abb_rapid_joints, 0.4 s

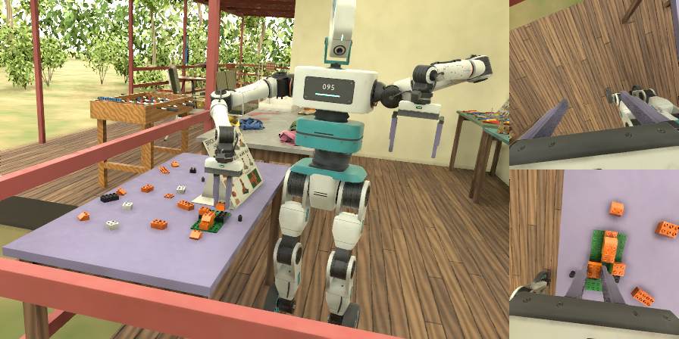R joints 74 33 -91 68 -99 75 25, 556 -242 72, 1 0 -100, 19 -98 0, 31. L joints -3 114 12 124 114 -83 36, 329 362 326, 0 0 -100, 0 -100 0, 128. Torso joints 401. Base. Camera 1879 439 618, -89 -38 -26, -41 91 7
T_ROB_R: MoveAbsJ [73.7,33.4,-91.3,68.0,-99.3,75.2,25.3], vmax, fine, tool0;
T_ROB_R: g_MoveTo 30.6;
T_ROB_L: MoveAbsJ [-3.5,113.7,11.9,124.5,114.0,-83.1,36.2], vmax, fine, tool0;
T_ROB_L: g_MoveTo 128.0;
Set_torso [401.0];
Set_base [0.0,0.0,0.0];

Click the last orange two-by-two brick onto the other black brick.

T_ROB_R: MoveAbsJ [72.6,32.7,-91.5,66.6,-99.4,74.4,24.4], vmax, fine, tool0;
T_ROB_R: g_MoveTo 0.0;
T_ROB_L: MoveAbsJ [-3.6,113.7,12.0,124.4,114.0,-83.1,36.2], vmax, fine, tool0;
